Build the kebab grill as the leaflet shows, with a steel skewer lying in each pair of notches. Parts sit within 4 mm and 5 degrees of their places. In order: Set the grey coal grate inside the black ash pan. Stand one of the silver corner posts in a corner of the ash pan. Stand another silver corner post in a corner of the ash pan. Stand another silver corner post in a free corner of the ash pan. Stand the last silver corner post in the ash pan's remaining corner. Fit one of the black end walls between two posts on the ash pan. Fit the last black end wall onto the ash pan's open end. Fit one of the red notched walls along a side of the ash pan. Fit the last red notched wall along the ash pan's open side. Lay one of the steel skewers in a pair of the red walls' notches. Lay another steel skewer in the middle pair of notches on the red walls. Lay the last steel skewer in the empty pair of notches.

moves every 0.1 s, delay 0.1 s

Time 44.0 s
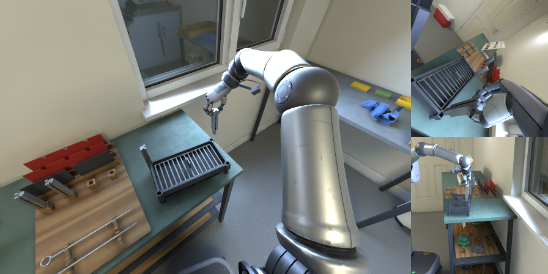C548 R508596368494600507410498456015t512525604i520553605m506552605r492536547e541536307 E482548

R493518505501495501500
R493527505501495501500
R495528503
R497520500
hold
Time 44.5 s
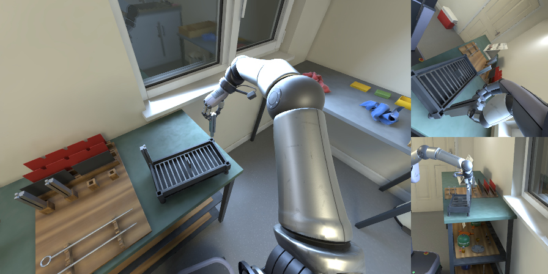C548 R506603369493599507413497452015t512525604i520553605m506552605r492536547e539542310 E482548

hold
hold
hold
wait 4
R499500499
R499502499
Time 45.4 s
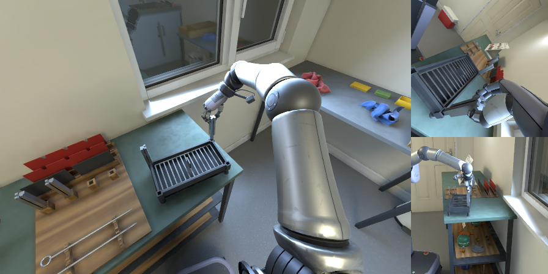C548 R506606370493599507413497451015t512525604i520553605m506552605r492536547e539543310 E482548

R500504499499500501500
R500506499
R500506499
R499506499
R499506498
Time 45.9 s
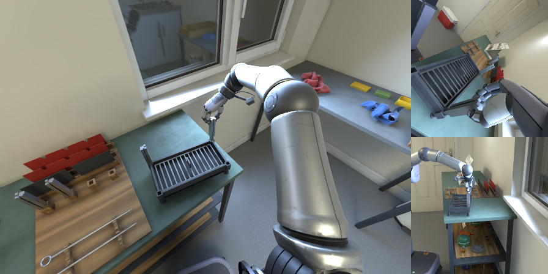C548 R506608370492599506413496451015t512525604i520553605m506552605r492536547e539545311 E482548

R499506498
R499506498
R499506498
R499506499
R500506499
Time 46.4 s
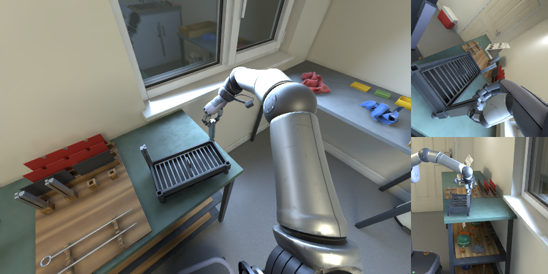C548 R506611370492599506413496452015t512525604i520553605m506552605r492536547e539546312 E482548

R500506499
R500506499
R499507498
R499506498
hold
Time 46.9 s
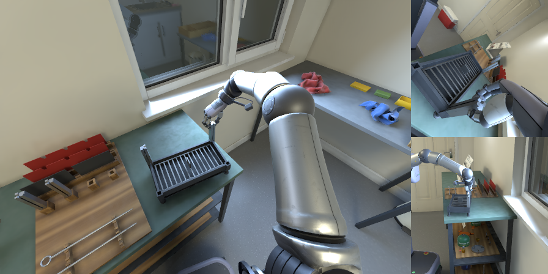C548 R506614370492599506413496451015t512525604i520553605m506552605r492536547e540547312 E482548

hold
Rt501513497i500495499
R499500499t501506499i500497500m499496499
Rt500499500i499500500m500501500
Rt500499500i500502500m500502500
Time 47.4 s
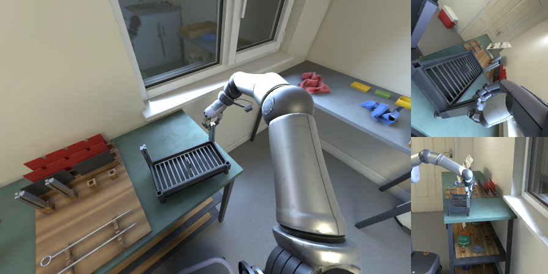C548 R506615370492599506413496452016t512524604i520553605m505553605r492536547e540548312 E482548

Rt500498500i500503500m500503500
Ri500503500
hold
hold
Ri500499500
R500489499t500497500i500502500m500502500
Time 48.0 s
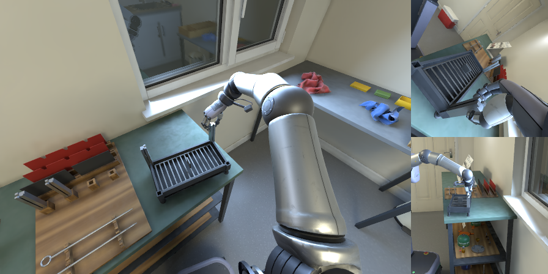C548 R506615370492599506413496452022t512522604i520557605m505556605r492536547e539548312 E482548

R500473499t500500499i500499500m501500500
R493460497498505498500t500497500i500503500m500505500r500499503
R482455494494511496500i500503500r500499504
R469464491489519495500t501497501r500500505
R459479490485526495500i500502500r500499505
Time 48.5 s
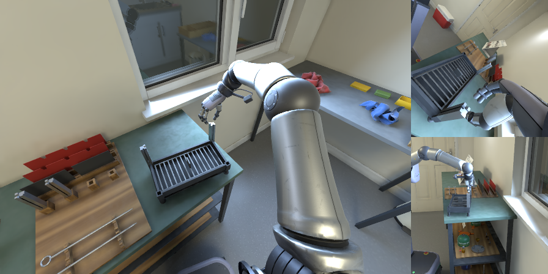C548 R503603369495600503409496458028t512519604i520559605m505560605r492535550e539543310 E482548

R454492489483530495500r500499504
R453500489482531496500r500499503e474493495
R458502490483528497500
R466501492486523499500r500500501
R478501494491516500500
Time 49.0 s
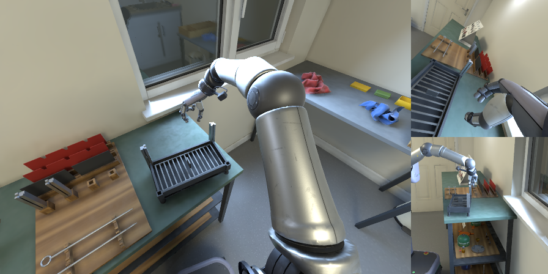C548 R486601364498598480400497498031t513518605i520561605m505561605r492534555e530538308 E482548

R489500496
hold
hold
hold
R499499499 B500500501
R499499499 B500502507
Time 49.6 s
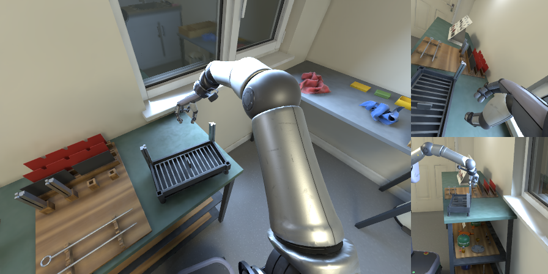C548 R482601363495597475400497508031t513518605i520561605m505561605r492534555e527538307 E482548

B501504518
B502506531
B503508542
B504511552
B504512561
